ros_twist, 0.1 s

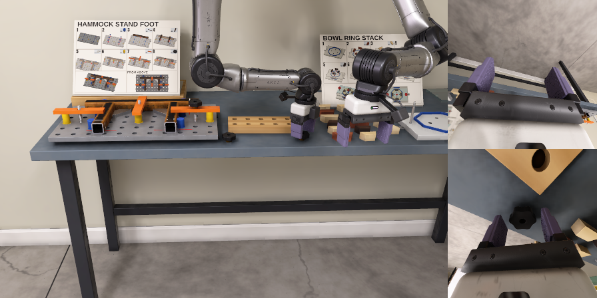R 57 61 32, 0 0 -100, -59 81 0, 64. L 446 49 180, 0 0 -100, 0 -100 0, 94. Base. Camera 1278 -462 593, -88 18 -44, 20 98 0

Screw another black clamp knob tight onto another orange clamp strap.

right_twist: {linear: {x: 0.002, y: -0.002, z: -0.027}, angular: {x: 0.00, y: 0.00, z: 0.00}}
right_gripper: {position: 0.064}
left_twist: {linear: {x: 0.000, y: 0.000, z: 0.000}, angular: {x: 0.00, y: 0.00, z: 0.00}}
left_gripper: {position: 0.094}
cmd_vel: {linear: {x: 0.000, y: 0.000}, angular: {z: 0.00}}
